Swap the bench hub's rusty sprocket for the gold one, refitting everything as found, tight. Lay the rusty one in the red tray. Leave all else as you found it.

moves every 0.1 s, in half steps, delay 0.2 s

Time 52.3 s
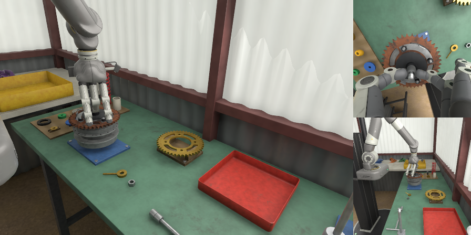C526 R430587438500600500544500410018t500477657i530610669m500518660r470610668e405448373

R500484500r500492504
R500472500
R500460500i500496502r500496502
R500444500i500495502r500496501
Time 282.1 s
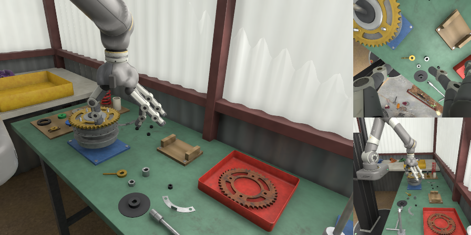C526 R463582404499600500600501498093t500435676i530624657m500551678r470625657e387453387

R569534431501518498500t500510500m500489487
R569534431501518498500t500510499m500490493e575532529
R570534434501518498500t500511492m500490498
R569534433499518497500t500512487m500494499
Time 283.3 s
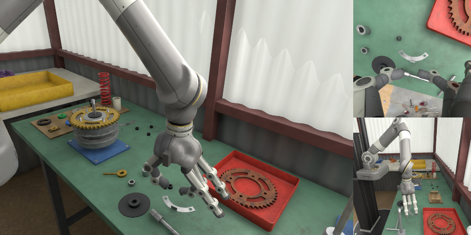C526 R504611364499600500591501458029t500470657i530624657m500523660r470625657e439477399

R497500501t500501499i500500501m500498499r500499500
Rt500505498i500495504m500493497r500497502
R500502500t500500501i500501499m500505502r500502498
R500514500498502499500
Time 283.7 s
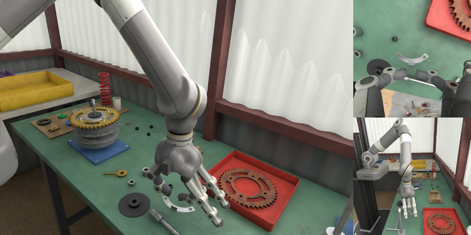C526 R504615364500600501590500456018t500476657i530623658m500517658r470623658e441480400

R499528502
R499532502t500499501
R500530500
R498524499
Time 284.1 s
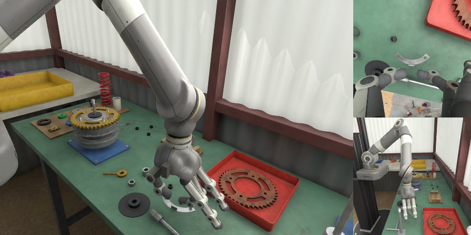C526 R504618364500600500589500455022t500476657i530624657m500521659r470625656e442482401

R499516502
R500508500
hold
hold
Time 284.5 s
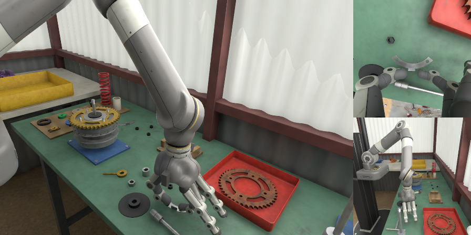C526 R504624364500600500589500455023t500476658i530624657m500522660r470625656e445485401

hold
Rt500506500m500496501
hold
Rm500495500
Rt500504500m500495500
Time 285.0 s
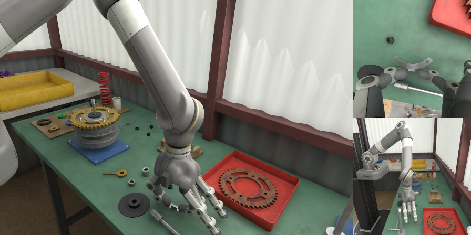C526 R504624364500600500589500455019t500478658i530624657m500521660r470625656e445485401

Rm500495500
Rt500503500m500495500
Rt500499499m500499499
Rt500502498i500498502m500495497r500497503
Rt500504496i500493506m500491494r500493506
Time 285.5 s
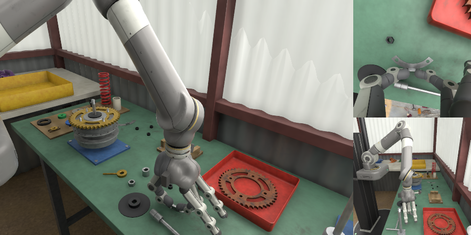C526 R504624364500600500589500455010t500482659i530624657m500515661r470625656e445485401

Rt500507496m500489494r500493506
R500498500i500492506r500492506
R500486500i500492506m500488494r500492506
R500470500i500492506r500492506
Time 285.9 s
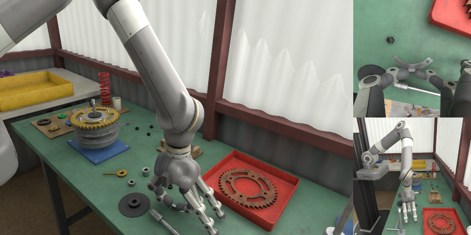C526 R504624364500600500589500455010t500481658i530618662m500515660r470619662e445485401

R495444502500506500500t500508496i500492505r500492505
R487424510500512500500i500492505r500492505e448460507
R470418526500518500500i500492505r500492505e427458513
R450426542500522500500i500492505r500492505e413456516
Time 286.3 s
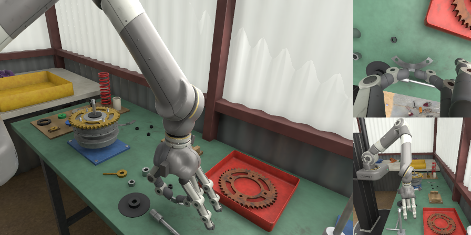C526 R504617364500600500588500453010t500481658i530610668m500515660r470610668e441480401

R435440553499522502500i500492504r500492504e404460519
R426454560499520502500e402468518
R425464562499518502500
R426466558499518502500i500497501r500496502e406472498
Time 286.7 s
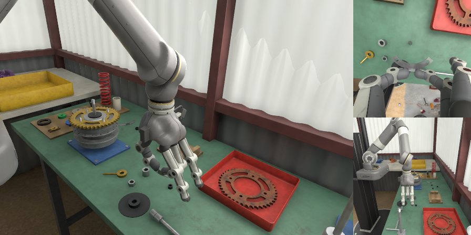C526 R492600374501600500579499439010t500481658i530599675m500515660r470599674e423470404

R430466555499518502500
R432466554499516502500
R433466557501516503500
R432468556501516503500
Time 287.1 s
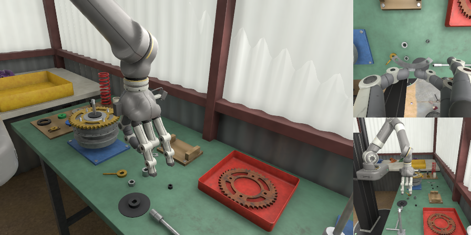C526 R476592387501600500570499428010t500481658i530595676m500515660r470595676e400464404

R432466556500516500500
R432466556500518500500
R429466557499518502500e404516497
R426464558499518502500e403522495
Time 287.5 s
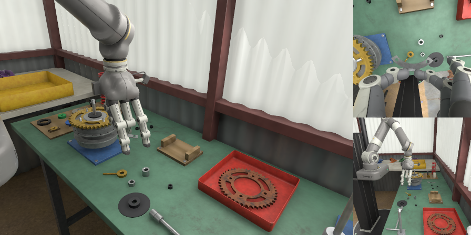C526 R463585398501600500562499421010t500481658i530595676m500515660r470594677e379463402

R424462564501518503500e404526487
R422462563501518503500e407530484
R424464564499520502500e414532482
R423466566499520502500
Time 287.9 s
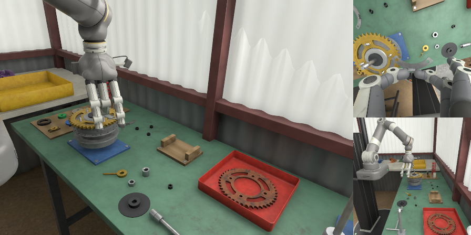C526 R444576413501600500548500412010t500481658i530595676m500515660r470594677e356467400

R421470565501520503500
R421490565502524501500
R425516562501528503500
R440552551499530502500
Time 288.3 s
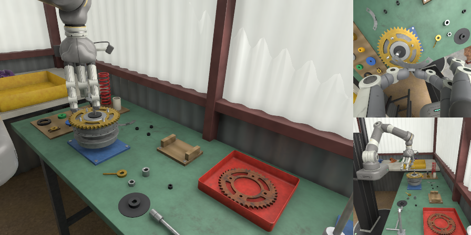C526 R427569427501600500533500406010t500481658i530595676m500515660r470594677e337475396

R462578534499528502500
R482580518502522501500
R493562506502514501500
R500534500
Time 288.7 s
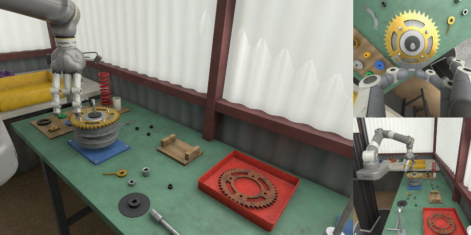C526 R415581437500600499512499401010t500481658i530595676m500515660r470594677e326490399

R503512499
hold
hold
R500502500
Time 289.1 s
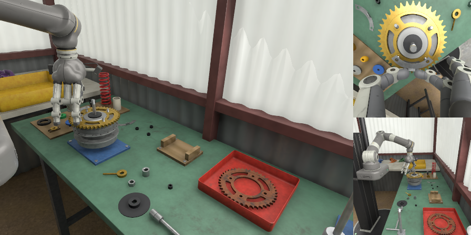C526 R414587437500600500508500400010t500481658i530595676m500515660r470594677e324496403

R499504502500502500500
R500508500
R500510500
R500508500
hold
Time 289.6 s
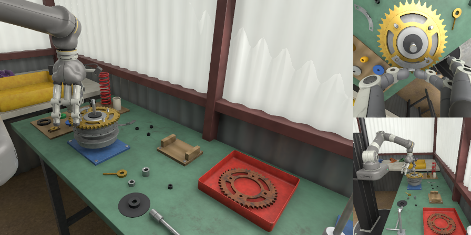C526 R414588437500600500507500400010t500481658i530595676m500515660r470594677e324497403

hold
hold
R500508500
R500514500
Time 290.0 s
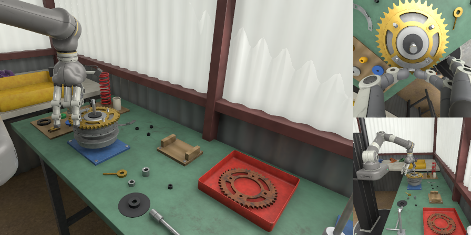C526 R414589437500600500507500400010t500481658i530595676m500515660r470594677e324498404

R501510498
R501504498
hold
hold
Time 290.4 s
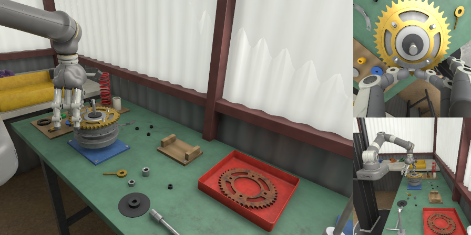C526 R414592437500600500507500400010t500481658i530595676m500515660r470594677e324499404

Rt500506497m500491496
Rt500502499m500497499
Rt500499500m500501500
Rt500497500m500502500
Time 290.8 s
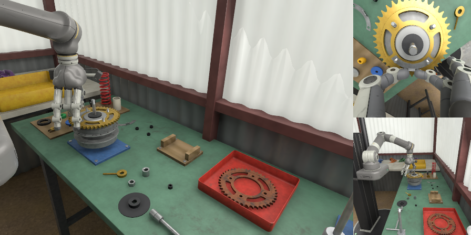C526 R414592437500600500507500400010t500482658i530595676m500515661r470594677e324499404

Rt500496500m500504500
Rt500495500i500510495m500506500r500510495
Ri500519489r500517491
Ri500520488r500521487
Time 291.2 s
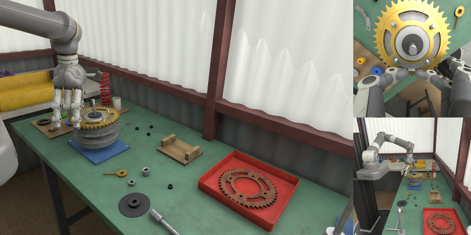C526 R414592437500600500507500400015t500479658i530595676m500517661r470595677e324499404

R500496500t500498500i500518488m500502500r500519487
R500474500500494500500i500511492r500513490
R501450503500484500500t500499500i500508494r500508493
R510428513500458500500r500503497
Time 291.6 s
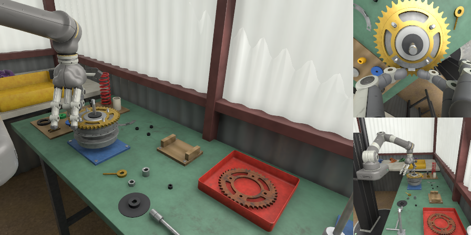C526 R414591437500600499507499400022t500476658i530618662m500522661r470619662e324499404

R523422529500432500500i500503497r500505496
R541446553499420502500r500505496
R557480573499418502500r500505496
R561510583500426500500
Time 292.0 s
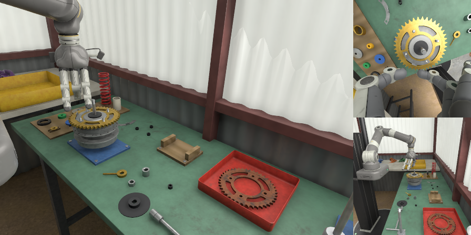C526 R418576442500600500545500410023t500475658i530624658m500522661r470622659e330485399

R560526581501436498500
R560534581503440499500
R560538581502442501500e578520558
R558546576502438501500e574528556
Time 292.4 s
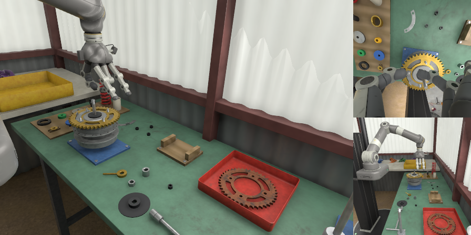C526 R431578459500600499585499448023t500475658i530624657m500522661r470625657e350477408

R553556571503434499500e572532551
R548570563503432499500e567536547
R542584552503430499500e565540542
R530596538502432501500e557540536
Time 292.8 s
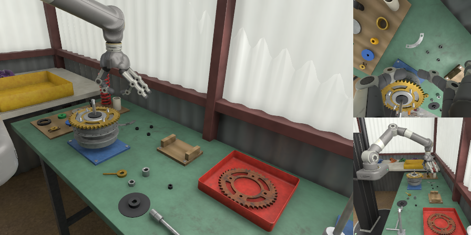C526 R442587474500600499599500488023t500475658i530624657m500522661r470625657e368482420

R518598525502436501500e546540530
R510586513503448499500e530532521
R503568503503464499500e518524514
R498538499502482501500e508512507
